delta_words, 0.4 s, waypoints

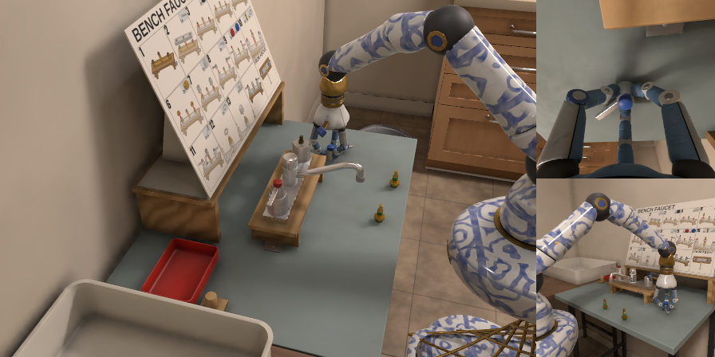R 151 851 1216, 1 100 -1, -62 2 79, 19, tips 0 -18 146, 15 8 146, -15 8 146. Base. Camera 871, -1 61 79, 100 2 0

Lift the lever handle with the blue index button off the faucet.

R down 1 open 6t500497501i503502500m497501500 B500500500
